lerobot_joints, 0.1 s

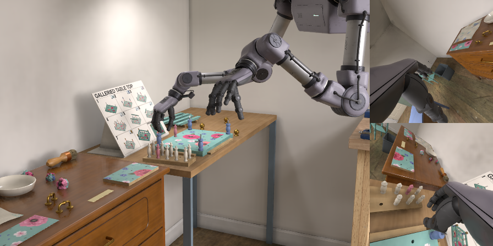R joints 10 20 78 35 -54 -26, 529 -388 112, 2 0 -100, 96 29 2, 25, tips 15 27 124, 22 67 126, 5 67 126, -11 40 66, -27 37 60. L joints 0 8 130 155 87 -164, 466 288 316, 12 34 -93, -88 -40 -26, 96, tips 15 12 123, 26 -105 124, 5 -106 125, -16 -106 122, -40 -102 103. Torso joints 667. Base. Camera 866 1571 604, -21 -95 -23, -98 22 -1
{"right_j1.pos": 10.3, "right_j2.pos": 19.9, "right_j3.pos": 77.9, "right_j4.pos": 35.1, "right_j5.pos": -53.7, "right_j6.pos": -26.4, "right_grip.pos": 26, "right_thumb_x.pos": 14.9, "right_thumb_y.pos": 27.0, "right_thumb_z.pos": 124.3, "right_index_x.pos": 22.2, "right_index_y.pos": 66.9, "right_index_z.pos": 125.5, "right_middle_x.pos": 5.0, "right_middle_y.pos": 66.9, "right_middle_z.pos": 125.8, "right_ring_x.pos": -11.3, "right_ring_y.pos": 40.3, "right_ring_z.pos": 66.0, "right_little_x.pos": -27.0, "right_little_y.pos": 37.4, "right_little_z.pos": 59.7, "left_j1.pos": 0.0, "left_j2.pos": 7.9, "left_j3.pos": 130.0, "left_j4.pos": 154.7, "left_j5.pos": 86.7, "left_j6.pos": -164.2, "left_grip.pos": 100, "left_thumb_x.pos": 15.0, "left_thumb_y.pos": 12.0, "left_thumb_z.pos": 123.1, "left_index_x.pos": 25.9, "left_index_y.pos": -105.4, "left_index_z.pos": 124.4, "left_middle_x.pos": 5.0, "left_middle_y.pos": -106.2, "left_middle_z.pos": 125.3, "left_ring_x.pos": -16.1, "left_ring_y.pos": -106.3, "left_ring_z.pos": 121.7, "left_little_x.pos": -39.7, "left_little_y.pos": -102.0, "left_little_z.pos": 103.2, "t1.pos": 667.2, "forward.pos": 0.0, "left.pos": 0.0, "turn_left.pos": 0.0}

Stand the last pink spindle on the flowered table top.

{"right_j1.pos": 13.6, "right_j2.pos": 13.6, "right_j3.pos": 75.9, "right_j4.pos": 28.7, "right_j5.pos": -55.1, "right_j6.pos": -26.2, "right_grip.pos": 26, "right_thumb_x.pos": 14.9, "right_thumb_y.pos": 27.1, "right_thumb_z.pos": 124.3, "right_index_x.pos": 22.6, "right_index_y.pos": 67.3, "right_index_z.pos": 125.5, "right_middle_x.pos": 5.0, "right_middle_y.pos": 66.6, "right_middle_z.pos": 125.8, "right_ring_x.pos": -11.5, "right_ring_y.pos": 40.5, "right_ring_z.pos": 65.2, "right_little_x.pos": -27.3, "right_little_y.pos": 37.3, "right_little_z.pos": 59.7, "left_j1.pos": 0.0, "left_j2.pos": 8.0, "left_j3.pos": 130.0, "left_j4.pos": 154.9, "left_j5.pos": 86.8, "left_j6.pos": -164.1, "left_grip.pos": 100, "left_thumb_x.pos": 15.0, "left_thumb_y.pos": 12.0, "left_thumb_z.pos": 123.1, "left_index_x.pos": 25.9, "left_index_y.pos": -105.4, "left_index_z.pos": 124.4, "left_middle_x.pos": 5.0, "left_middle_y.pos": -106.2, "left_middle_z.pos": 125.3, "left_ring_x.pos": -16.1, "left_ring_y.pos": -106.3, "left_ring_z.pos": 121.7, "left_little_x.pos": -39.7, "left_little_y.pos": -102.0, "left_little_z.pos": 103.2, "t1.pos": 667.2, "forward.pos": 0.0, "left.pos": 0.0, "turn_left.pos": 0.0}
